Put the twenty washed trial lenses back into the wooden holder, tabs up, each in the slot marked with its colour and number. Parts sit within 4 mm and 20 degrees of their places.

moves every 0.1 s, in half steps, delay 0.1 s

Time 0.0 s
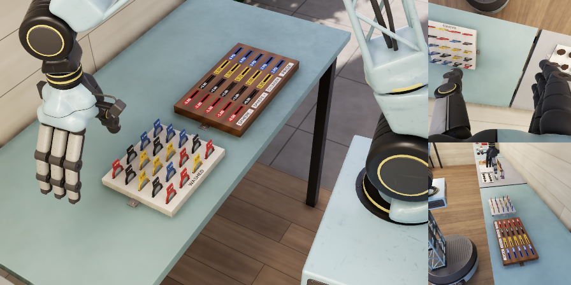C543 R433678435501600500459500409152t500408676i530590678m500590678r470590678e532548434

hold
Ri500503499r500503499
Ri500513494r500513494
Ri500520490r500520490
Ri500528482r500528482
Ri500522485r500522485
Ri500515489r500515489
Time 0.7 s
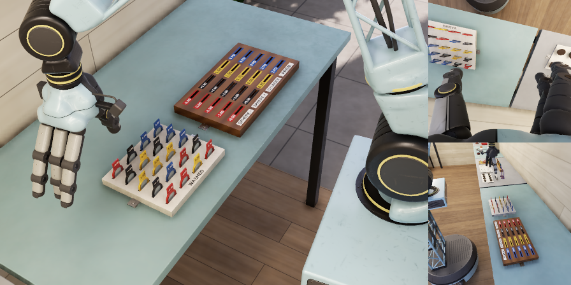C543 R433678435501600500459500409152t500407676i530613666m500590678r470613666e532548434

Ri500508494r500508494
hold
hold
R505502507500504500500t500504500m500497500
R512504514500512500500t500507500m500493500
R521508524499522502500t500510500m500490500
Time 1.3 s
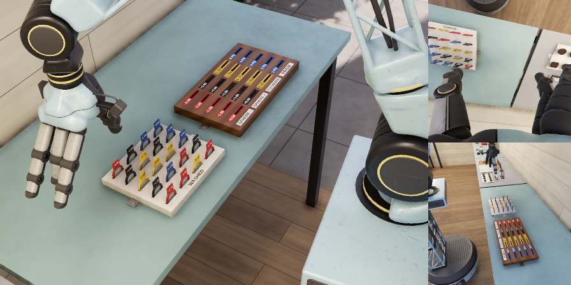C543 R434679436501600500457500410152t500409676i530625657m500588678r470625657e532548434

R531512535500532503500t500511500m500489500
R540514546500536503500t500510499m500490499
R546516554499536504500t500508499m500490499
R551520558498536503500t500506499m500490499
R553522559499538502500t500506500m500489500
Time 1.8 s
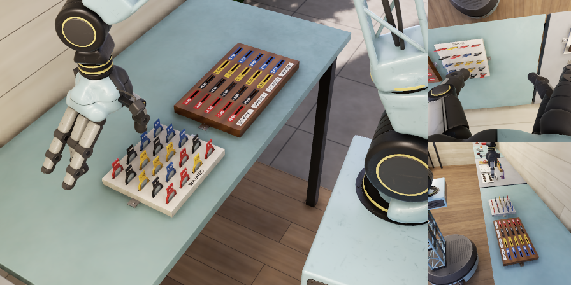C543 R444683448498600499431498427124t500424676i530625657m500571678r470625657e538546434

R550524557500538500500t500507500m500489500
R551524558502536501500t500508500m500488500
R550524559500536503500t500508500m500488500
R551524558500536503500t500509500m500488500
R550526557499536502500t500509500m500488500
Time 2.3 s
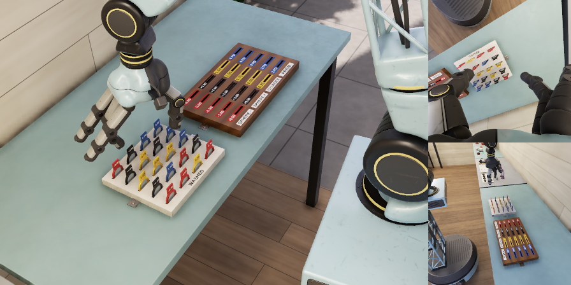C543 R458689464496600500410496456098t500433676i530625657m500555678r470625657e544544436

R548528555499536502500t500509500m500488500
R548528558500536503500t500509500m500488500
R550530557500536503500t500509500m500488500
R549532554502536501500t500509500m500488500
R549536554502536501500t500509500m500488500
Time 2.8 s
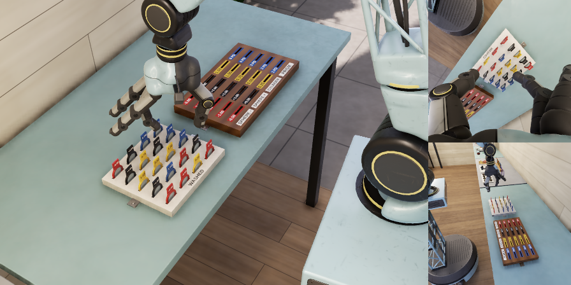C543 R471697479493600501401493489069t500445676i530625657m500537678r470625657e546544439

R545538553500538503500t500511500m500489500
R543540552500538503500t500512500m500489500
R541542548499536502500t500512500m500489500
R536546541499536502500t500512500m500494500
R530544533500536503500t500512500m500495500
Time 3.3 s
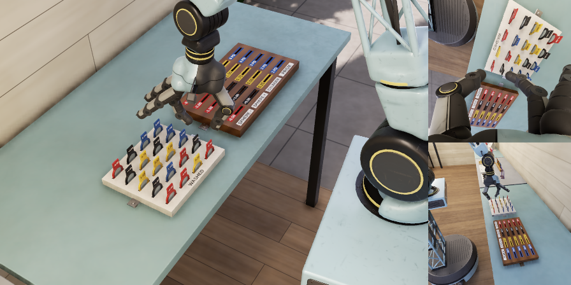C543 R483708493492600502403492524038t500460676i530625657m500521678r470625657e543546445

R521542524502536501500t500512500m500496500
R513536515502532501500t500513499m500497500
R507532508500526503500t500513500
R505522504500518503500t500502499i500499501m500497499r500499501
R502514501t500503498i500497503m500492497r500497503
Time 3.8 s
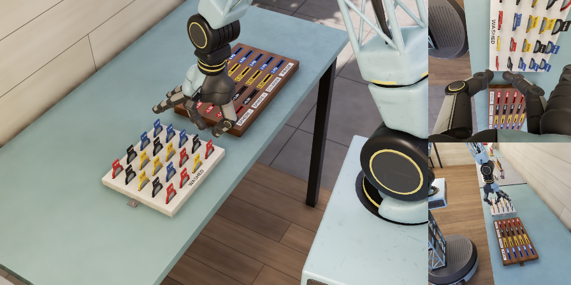C543 R488718498491600505415490552016t500477676i530625657m500516678r470625657e537550452

Rt500502500i500499500m500500501r500499500
Rt500504501i500500499m500502501r500500499
Rt500503501
Rt500499500m500501500
Rt500503499i500504497m500495498r500504497
Rt500502500i500503497m500501500r500503497
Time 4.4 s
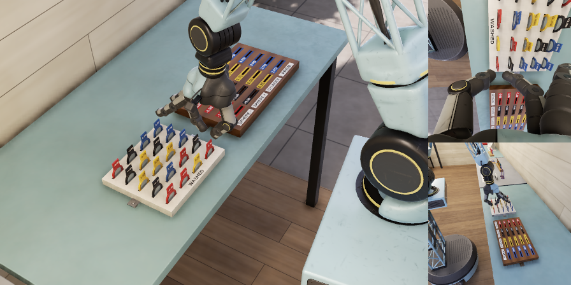C543 R488719498491599505416490553013t500480676i530619662m500516678r470619662e535550453

Ri500505496r500505496
Rm500503501
hold
R500508500i500501499r500501499
R500520500
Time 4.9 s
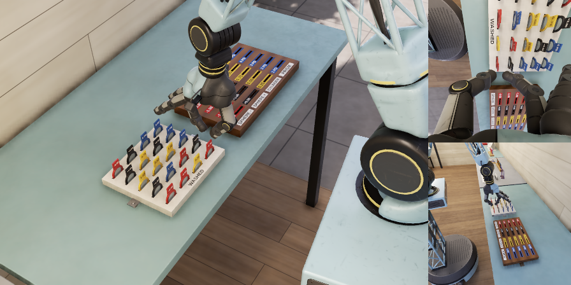C543 R488719498491599505416490553011t500481676i530624657m500516678r470624657e535550452

R500532500
R502536501501500498500
R502532501
R500528500500500500500
R500520500
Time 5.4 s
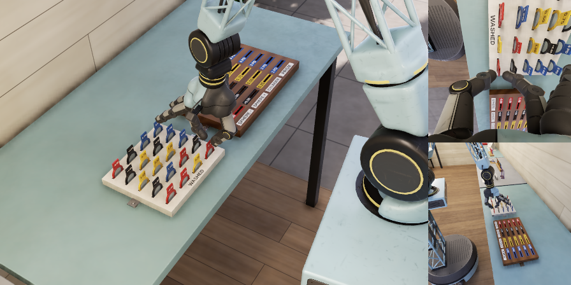C543 R488727498492600506416490553011t500481676i530624657m500516678r470624657e530554457

R500512500
hold
hold
hold
hold
hold
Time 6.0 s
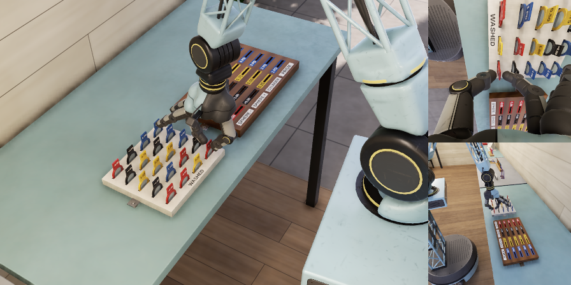C543 R488730498492599506416490553011t500481676i530625657m500516678r470625657e528556460

R500502500t500502500m500498500
Rt500505500m500496500
Rm500495500
R502500501t500505500m500495500
Rt500505500m500495500
R500498500t500505500m500495500
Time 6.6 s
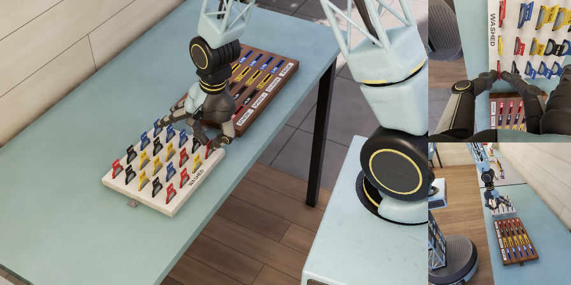C543 R488730498492599506416490553002t500486676i530625657m500511678r470625657e528556460

R500492500t500502499i500499501m500496498r500499501
R500482500t500505497i500495505m500491495r500495505
R500470500t500508495i500493506m500486492r500493506
R502462501i500493506r500493506
R504460511t500509496i500492506m500486494r500492506
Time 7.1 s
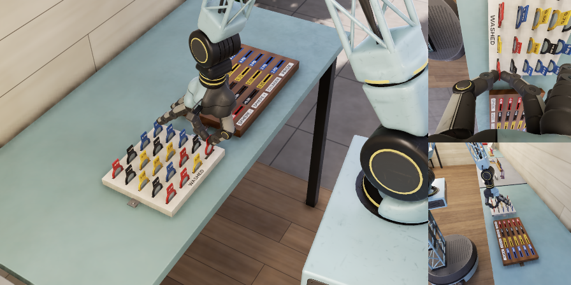C543 R488726498492599506416490553000t500488675i530620661m500509677r470620661e530554457

R506462525i500492506r500492506
R511472544i500492506r500492506
R516482561i500492505r500492505
R522492576i500492505r500492505
R523496587
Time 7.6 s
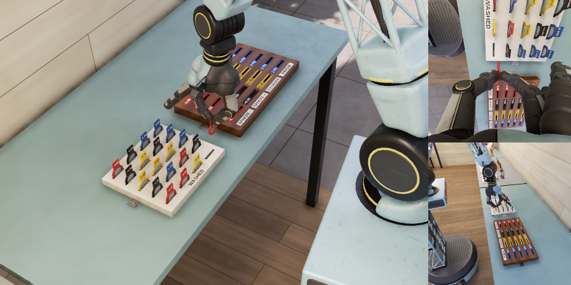C543 R491718509491599505416490553000t500488675i530608670m500509677r470608670e537551456

R525500591i500494503r500494503
R527504589
R525510585i500495502r500495502
R522512578i500495502r500495502
R518512565
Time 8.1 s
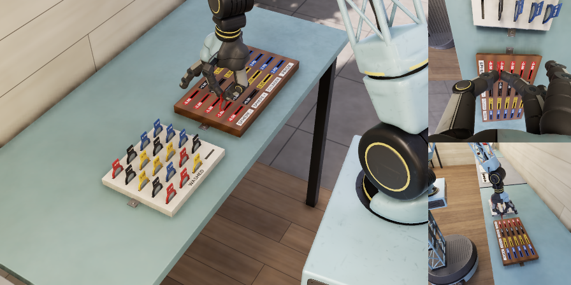C543 R497719533492600505416490553000t500488675i530600674m500509677r470600674e539556470

R513512548i500496502r500496502
R507508531
R505506517
R502504507503500500500
R502504501
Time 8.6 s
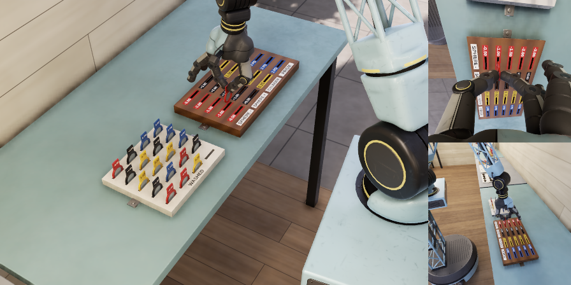C543 R500722543491599505416490553000t500488675i530595676m500509677r470595676e539560478

R498504499
hold
hold
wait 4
R498508499
R497514500
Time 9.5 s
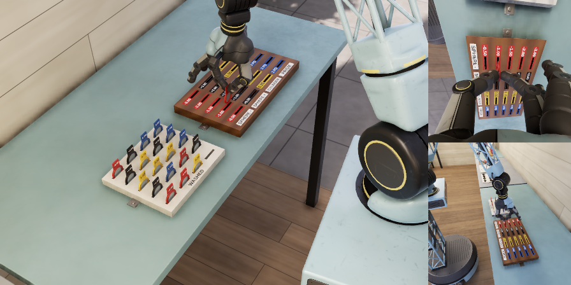C543 R500722543492599506416490553000t500488675i530595676m500509677r470595676e539560478

R497514500
R498512499
R501514498
R500518500
R500520500
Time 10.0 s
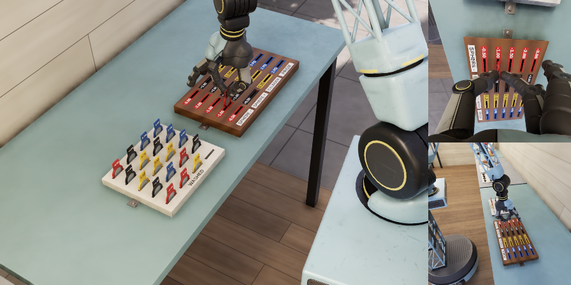C543 R500726543492599506416490553000t500488675i530595676m500509677r470595676e537562480

R500518500
R500512500
R500504500
hold
hold
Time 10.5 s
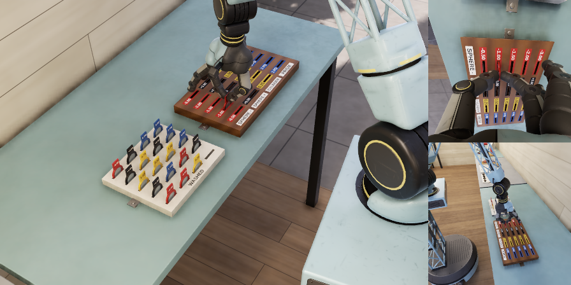C543 R499730543492599506416490553000t500488675i530595676m500509677r470595676e536564483

R500500500t500504498m500493497
R500502500t500501500m500499500
Rt500499500m500501500
Rt500499500
Rt500499500m500501500
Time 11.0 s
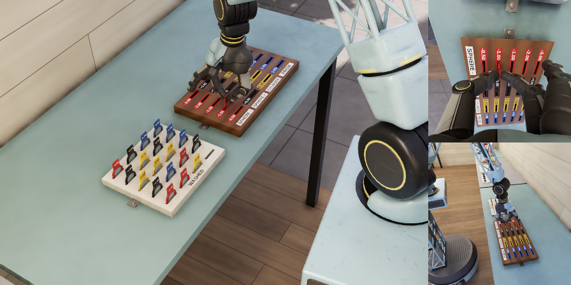C543 R499730543492599506416490553001t500487675i530595676m500511678r470595676e536564483

Rt500499500
R500496500t500496500m500503500
R498490499m500503499
R496484489i500504498m500503500r500504498
R490480477i500516491r500516491
R480478461i500520488m500502501r500520488
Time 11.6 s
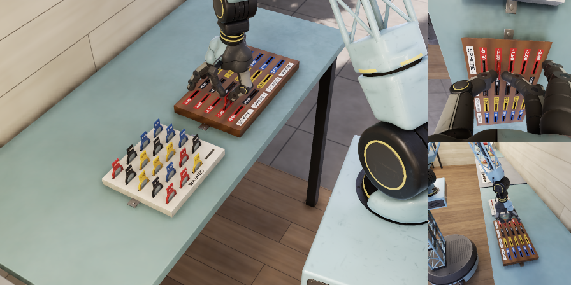C543 R499728542492599506416490553008t500483675i530595676m500514677r470595676e536563481

R472480448
R465486432i500514490r500514490
R461490424i500511492r500511492
R459494420i500509493r500509493
R460500421
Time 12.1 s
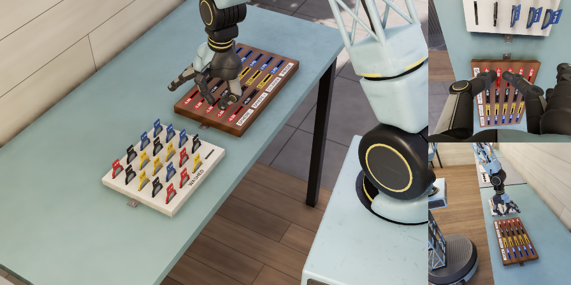C543 R491724527492599506416490553010t500482675i530620661m500516678r470620661e534558470

R462508425497500500500
R464516429i500501499r500501499
R470520444
R478522457t500499500
R485520473
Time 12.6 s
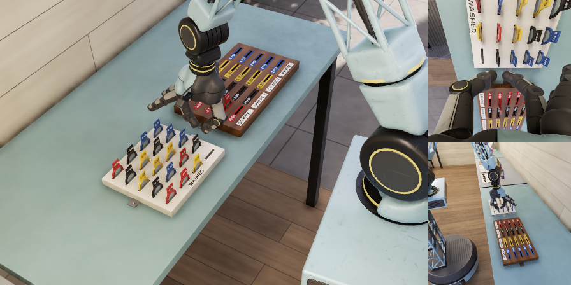C543 R481726507492600506416490553010t500482675i530624657m500516678r470624657e527557461

R491514485
R498510493
R500506497
R500504500
hold
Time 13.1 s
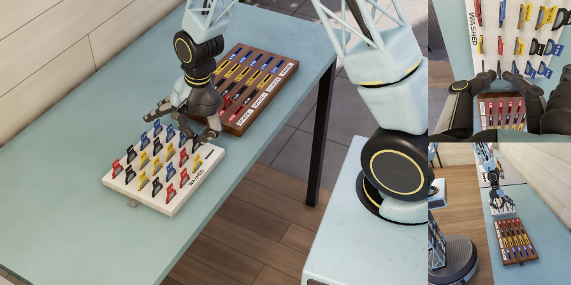C543 R479730503492600505416490553011t500482675i530624657m500516678r470624657e524558461

hold
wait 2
R499500502t500503500m500497500
R499502502t500504500m500495500
Rm500495500
Rt500504500m500495500
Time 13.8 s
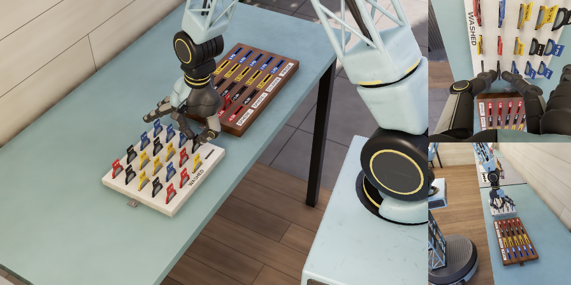C543 R479731503492600505416490553006t500484675i530624657m500513678r470624657e523559461

Rt500504500m500495500
R500498500
R500490500t500501499m500496498
R500480500t500504498i500495504m500491495r500495504
R501468498t500508496i500493506m500486493r500493506
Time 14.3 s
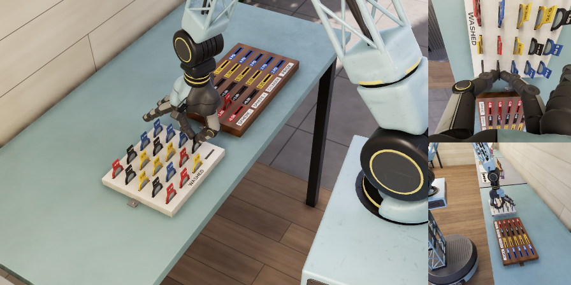C543 R479729503492600505416490553000t500486676i530624657m500509678r470624657e524558461

R502460501t500509496i500493506r500493506
R503462512i500492506m500487494r500492506
R506468525i500492506r500492506
R510482546i500492506r500492506
R515494562i500492505r500492505
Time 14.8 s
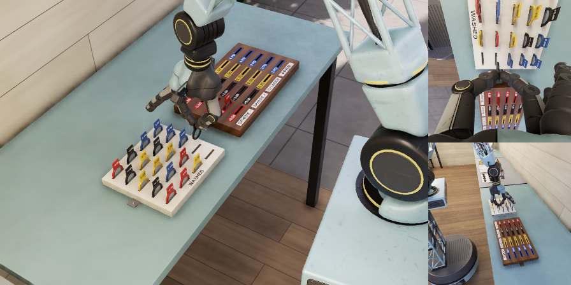C543 R480720507492599505416490553000t500487675i530613666m500508678r470613666e530554457

R520502579i500492505r500492505
R522502588i500492505r500492505
R524498593i500492505r500492505
R524498593
R523500594e502520542
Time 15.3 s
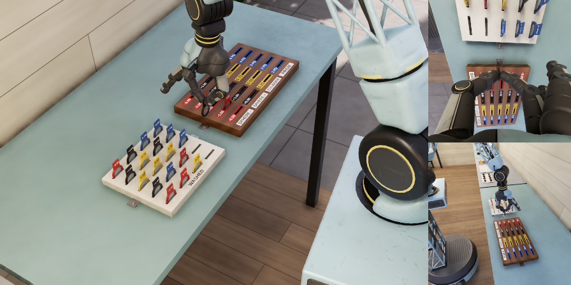C543 R486720530492600505416490553000t500487675i530601674m500508678r470601674e532558468

R521500593
R521502593
R524504593
R523508587
R520510579
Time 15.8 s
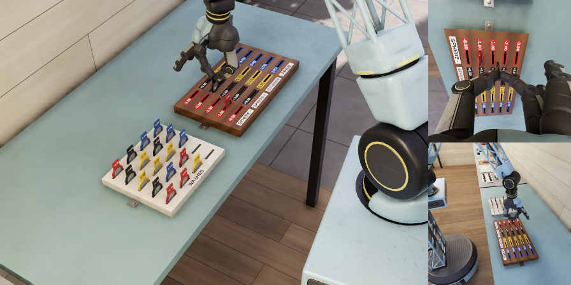C543 R492721555492600505416490553000t500487675i530599675m500508678r470599675e533564482

R515512565
R512512550
R508510532
R505506517
R502504507
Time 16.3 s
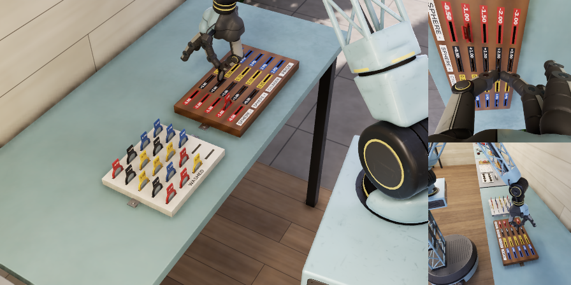C543 R495724569491600505416490553000t500487675i530599675m500508678r470599675e534571492

R499504502
hold
R500502500
hold
hold
hold
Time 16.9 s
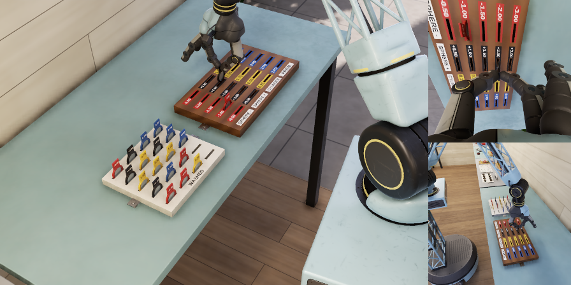C543 R495725570491599505416490553000t500487675i530599675m500508678r470599675e534572493

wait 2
R497502500
R496502499
R497504500
R500504500
R500510500
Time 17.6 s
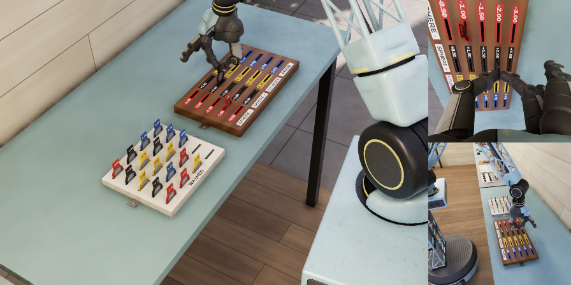C543 R495725570491600505416490553000t500487675i530599675m500508678r470599675e534572493

R500516500
R500520500
R500520500
R500512500
hold
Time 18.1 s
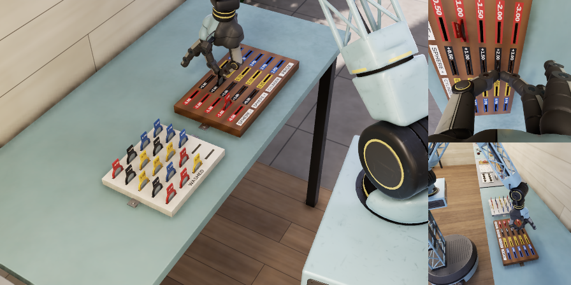C543 R494730570491600505416490553000t500487675i530599675m500508678r470599675e533574495

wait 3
R501502498t500504498m500493497
Rt500499500m500499500
R500502500m500501500
hold
Rt500499500m500501500
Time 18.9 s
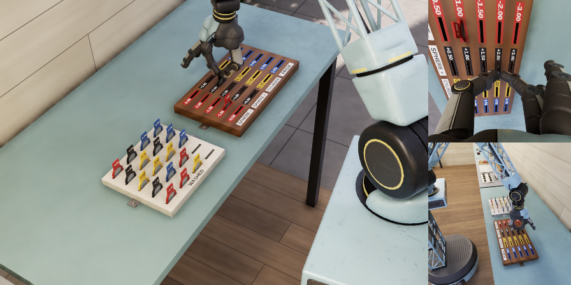C543 R495730570491599505416490553001t500485675i530599675m500509678r470599675e533575495

Rm500501500
R500496500t500496500m500503500
R500490497
R495482486i500506497m500504500r500506497
R489478471t500499500i500514491m500503500r500514491
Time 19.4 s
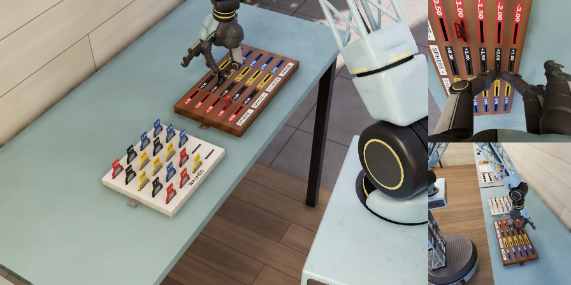C543 R494729569491599505416490553007t500482675i530599675m500513678r470599675e533574495

R480478451i500514491m500503500r500514491
R472482432i500512492r500512492
R465484414i500513490r500513490
R461490404i500511491r500511491
R461496398i500506495r500506495
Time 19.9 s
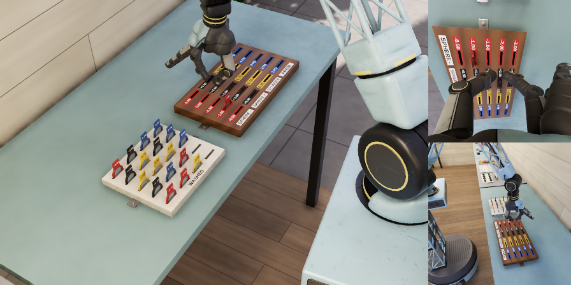C543 R488724552491599506416490553011t500482675i530619662m500516678r470619662e531567484

R459498400i500505496r500505496
R459500400i500504496r500504496
R461500398
R464500403i500503497r500503497
R467502413i500504496r500504496
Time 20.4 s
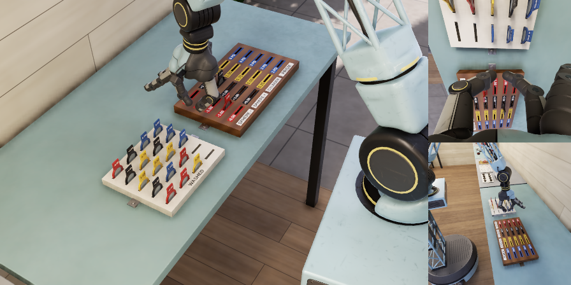C543 R477723525492599506416490553011t500482675i530621660m500516678r470621660e526561469

R471514429
R476524446
R487528465r500505496
R492524481i500505496
R496516492r500503497
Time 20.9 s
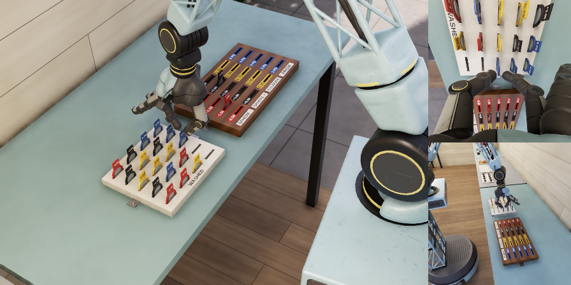C543 R471728509492600506416490553011t500482675i530622660m500516678r470623658e520560461

R498510499i500503497
hold
hold
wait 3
R500502500t500502500m500497500
Rt500504500m500495500
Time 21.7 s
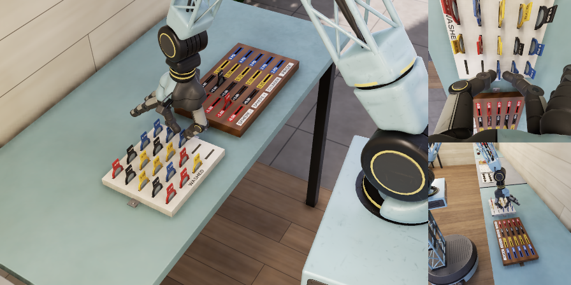C543 R471730509492600505416490553011t500482675i530625656m500516678r470625656e519562462

hold
Rt500504501m500495500
Rt500504501m500495500
Rt500504500m500495500
R501492498t500501499i500499501m500497499r500499501
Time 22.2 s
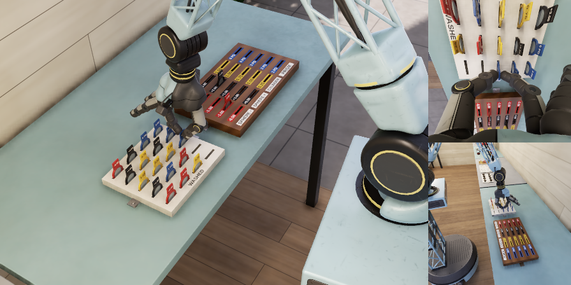C543 R471730509492600505416490553001t500486676i530625656m500510678r470625656e519562463

R501480498t500504498i500496504m500492496r500496504
R500468500t500508496i500493506m500486493r500493506
R502462501t500509496i500493506m500486493r500493506
R506462512t500510496i500492506m500486494r500492506
R513468525i500492506r500492506
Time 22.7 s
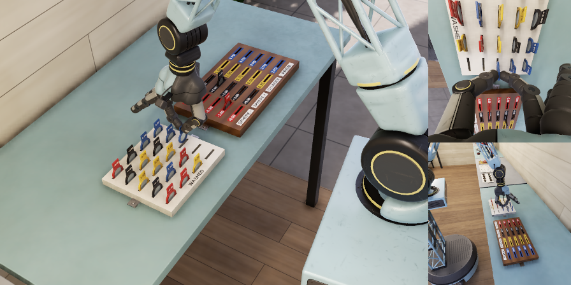C543 R471724509492600505416490553000t500487676i530619662m500508678r470619662e522559459

R521482544500500500500i500492506r500492506
R529494561i500492505r500492505
R536500577i500492505r500492505
R542500589i500492505r500492505
R545500591i500492505r500492505
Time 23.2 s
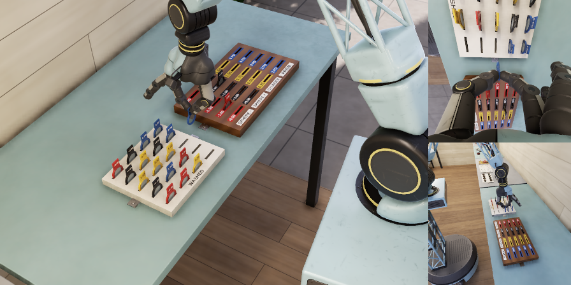C543 R477720522492600505416490553000t500487675i530608670m500509678r470608670e528558465

R545500591
R544500593
R545500591
R545500591e511520544
R545500591e511522544
